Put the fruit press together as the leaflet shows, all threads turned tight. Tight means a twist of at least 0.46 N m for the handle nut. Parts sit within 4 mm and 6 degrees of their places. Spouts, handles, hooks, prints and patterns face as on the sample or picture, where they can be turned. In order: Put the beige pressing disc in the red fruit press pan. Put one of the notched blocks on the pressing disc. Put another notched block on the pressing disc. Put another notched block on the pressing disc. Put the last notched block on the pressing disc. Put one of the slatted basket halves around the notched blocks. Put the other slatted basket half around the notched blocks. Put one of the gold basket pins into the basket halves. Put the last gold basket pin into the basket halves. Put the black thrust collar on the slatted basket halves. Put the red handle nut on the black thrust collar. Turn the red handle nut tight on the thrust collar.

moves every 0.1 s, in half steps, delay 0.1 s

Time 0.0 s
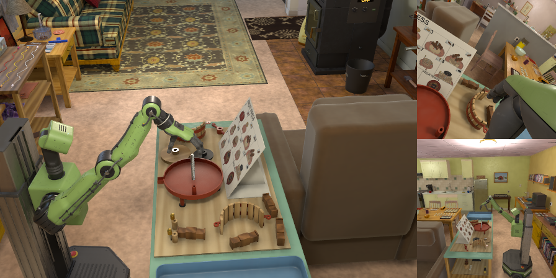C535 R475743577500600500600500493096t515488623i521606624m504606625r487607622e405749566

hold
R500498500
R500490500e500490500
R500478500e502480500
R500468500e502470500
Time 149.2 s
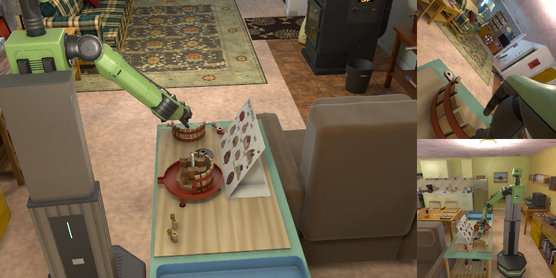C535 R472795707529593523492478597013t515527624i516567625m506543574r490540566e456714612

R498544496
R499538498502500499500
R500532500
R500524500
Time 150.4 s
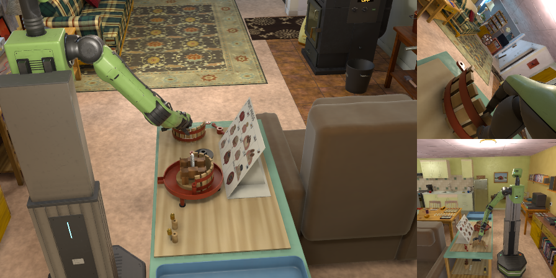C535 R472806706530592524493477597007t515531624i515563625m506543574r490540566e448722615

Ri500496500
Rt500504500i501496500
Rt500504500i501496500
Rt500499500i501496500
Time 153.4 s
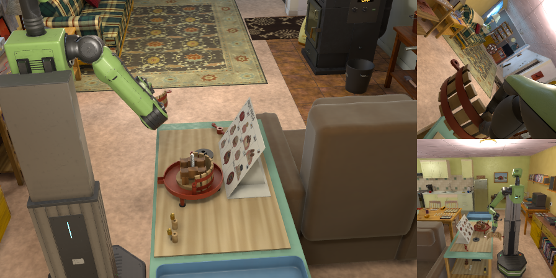C535 R423763716529592526485478596000t514538623i516557625m507545563r490543555e442727612

R450460495t507530485
R472480495501498502500
hold
R500500500
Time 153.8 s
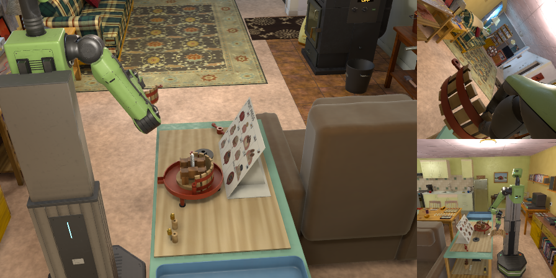C535 R416758716528592527484477596000t514538623i516557625m507545563r490543555e437730613

hold
hold
hold
R497498499
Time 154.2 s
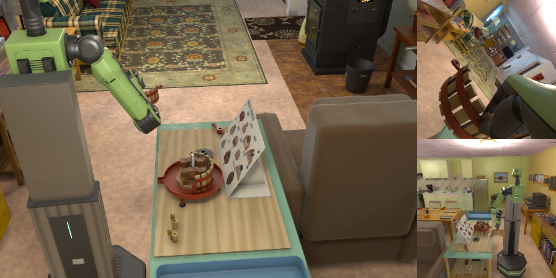C535 R417758716528592527484477596000t514538623i516557625m507545563r490543555e437730613

R497500499
R498500501
hold
hold
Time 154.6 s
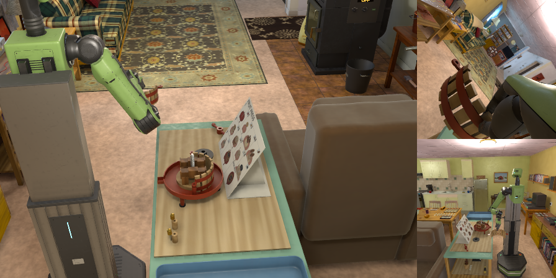C535 R416758716528592527484477596000t514538623i516557625m507545563r490543555e437730613

hold
R487486501
R474476505500498500500
R453478507499492498500t508530485
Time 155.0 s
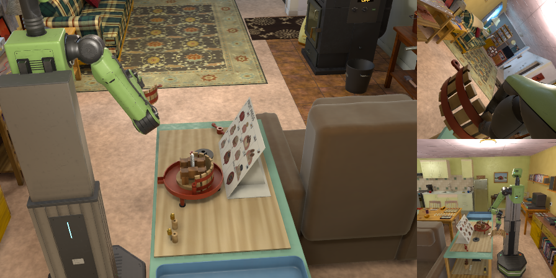C535 R415757716528592527484477596000t514538623i516557625m507545563r490543555e436731613

R439488509499486498500
R439494509501486497500
R453496507502488499500
R474498505
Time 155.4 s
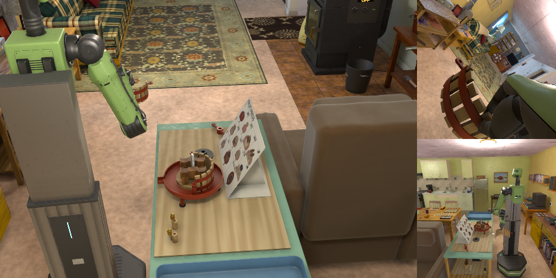C535 R404754718527592529475478594000t516538624i516557625m507545563r490543555e423738616

R492500501500498500500
R499500498
hold
B500500499
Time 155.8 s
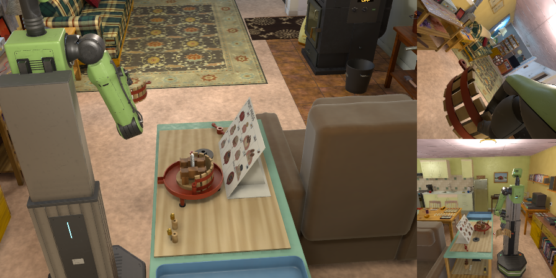C535 R402754718526592529473478594000t517538624i516557625m507545563r490543555e419739616

B500500491
B500500479
B500500473
B500500480
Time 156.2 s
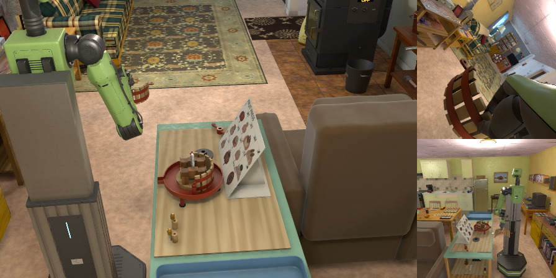C535 R406754717527592528477478595000t517538624i516557625m507545563r490543555e419739615

Rt504530485 B503500492
B511500500
B522500502
B533500501
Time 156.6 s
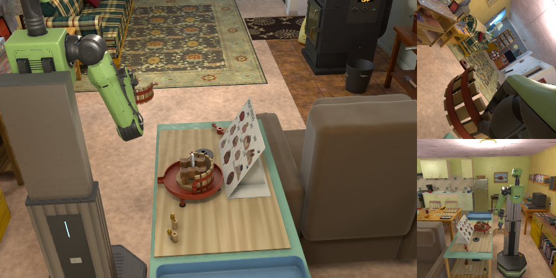C535 R409754717528592528479477595000t517538624i516557625m507545563r490543555e419739614

B543500501
B551500501
B558500501
B564500500
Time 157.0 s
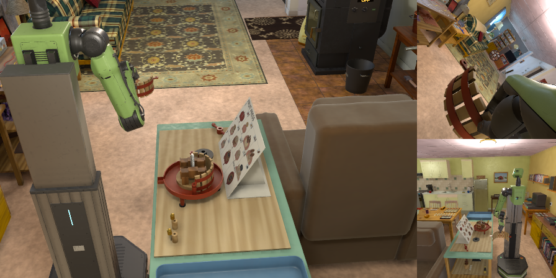C535 R408754736528592528479478595000t517538624i516557625m507545563r490543555e419739631

B568500500
B570500500
B570500500
B568500500
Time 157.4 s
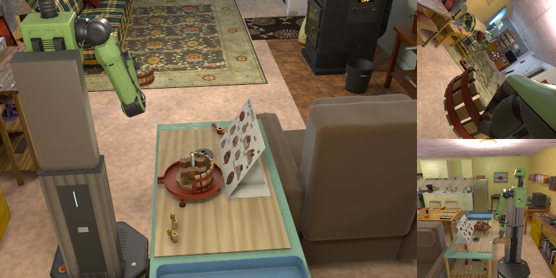C535 R406754765528592528479478595000t517538624i516557625m507545563r490543555e417739658

R499498498 B564500500
B559500500
B552500500
B543500500
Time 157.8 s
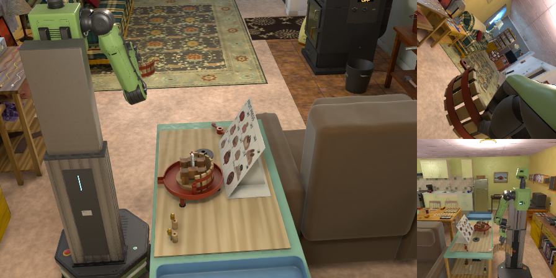C535 R404755792528592527479478595000t517538624i516557625m507545563r490543555e415739686

Rt503530486 B534500500
B523500500
B512500500
B503500498
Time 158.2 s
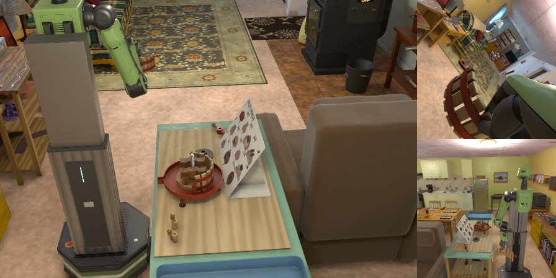C535 R403755805528592527479478595000t516538624i516557625m507545563r490543555e414739702

B500500494
B499500488
B500500481
B500500475
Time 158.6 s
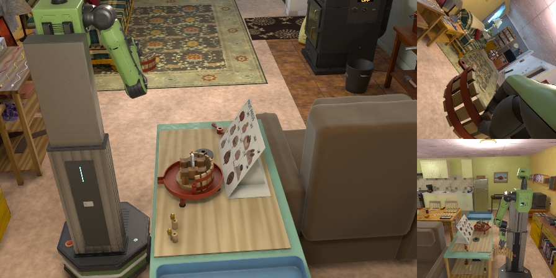C535 R407754802529592527482478596000t516538624i516557625m507545563r490543555e415739699

B500500469
R501498497 B500500463
B500500458
R501498497 B500500452
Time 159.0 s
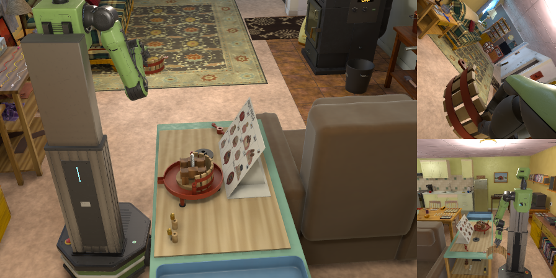C535 R418754796531592524492478597000t516538624i516557625m507545563r490543555e416739692

B500500447
B500500442
B500500438
B500500434
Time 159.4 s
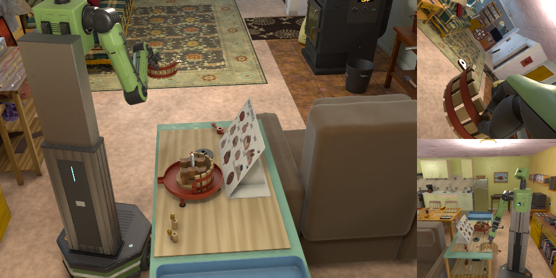C535 R433754784534592519506478597000t516538624i516557625m507545563r490543555e416739684

R501498499 B500500430
B500500426
B500500423
B500500419
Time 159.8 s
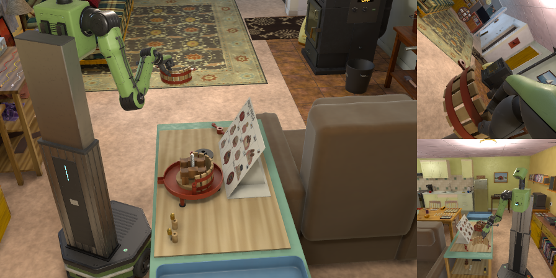C535 R451754764538592511526478594000t516538624i516557625m507545563r490543555e414739670

B500500417
B500500415
B500500413
B500500411
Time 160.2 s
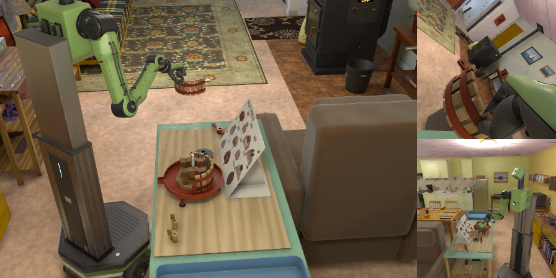C535 R467754737539592502548478585000t516538624i516557625m507545563r490543555e408739655

B500500411
B500500411
B500500411
B500500411
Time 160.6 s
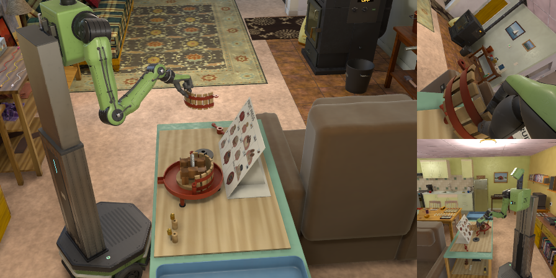C535 R476754700538592491570478568000t516538624i516557625m507545563r490543555e394739637

B500500411
B500500413
B500500415
B500500418
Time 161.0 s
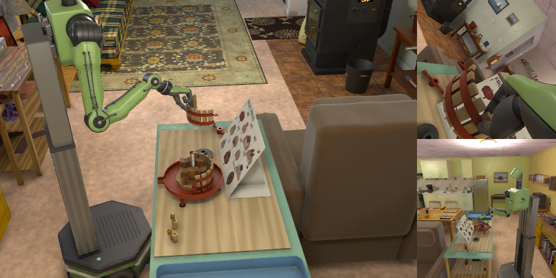C535 R475754671535592482583478551000t516538624i516557625m507545563r490543555e383739629

B500500420
B500500423
B500500426
B500500430
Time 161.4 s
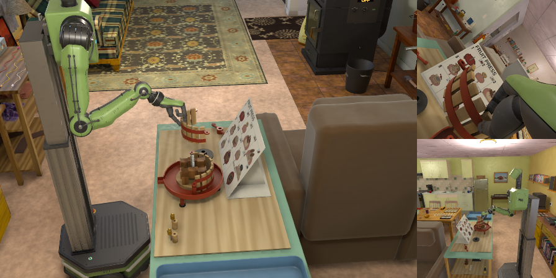C535 R468754642530592475593478530000t516538624i516557625m507545563r490543555e368739622

B500500434
B500500439
B500500444
B500500449
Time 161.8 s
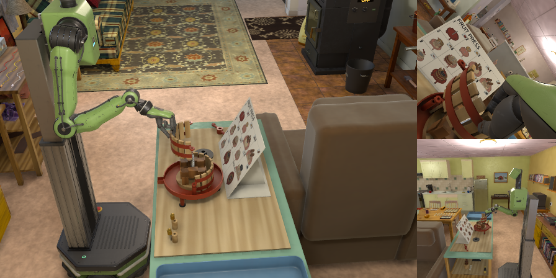C535 R457754621525592470597478512000t516538624i516557625m507545563r490543555e355739619

B500500454
R501498502 B500500459
B500500465
B500500471
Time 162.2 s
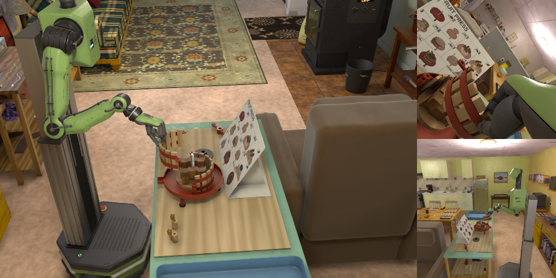C535 R447754606520592466597478498000t516538624i516557625m507545563r490543555e344739619

B500500477
B500500483
R500498503 B500500489
hold
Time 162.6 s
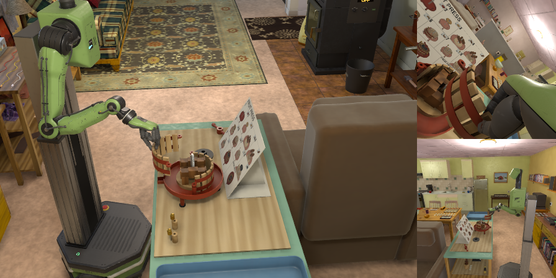C535 R442754601519592465597478493000t516538624i516557625m507545563r490543555e341739619

hold
hold
R515506519501496499500 B500500500
R531514537502492496500
